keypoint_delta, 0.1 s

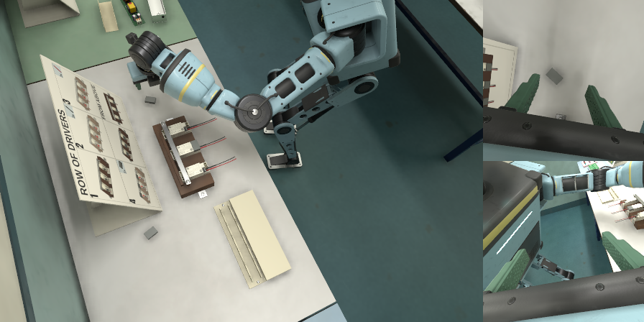R 22 657 1025, 50 35 -79, -86 10 -50, 110. L -201 907 691, -12 96 26, 91 0 40, 69. Base. Camera 1005, 8 90 43, 100 -9 0

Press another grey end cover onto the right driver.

R500500500 L479511504532505467509504517 B500500500
